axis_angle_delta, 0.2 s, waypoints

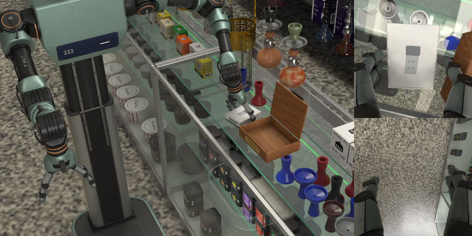R 657 -236 1190, 0 0 -100, 0 100 0, 126, tips 0 -75 146, 12 74 147, -12 74 147. L 262 560 945, -8 26 -96, 97 23 -2, 113, tips 0 66 146, 12 -64 147, -12 -65 146. Camera 1886 -327 2253, -77 28 -58, 39 92 -7

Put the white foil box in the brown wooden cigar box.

right position: 0.0 0.0 0.0; rotation: 0.47 -0.88 -0.10 0.1
left position: -0.1 0.3 -0.9; rotation: -0.44 -0.88 0.18 1.1; gripper: 11.4; thumb: 0.0 0.0 0.0; index: 0.0 0.0 0.0; middle: 0.0 0.0 0.0
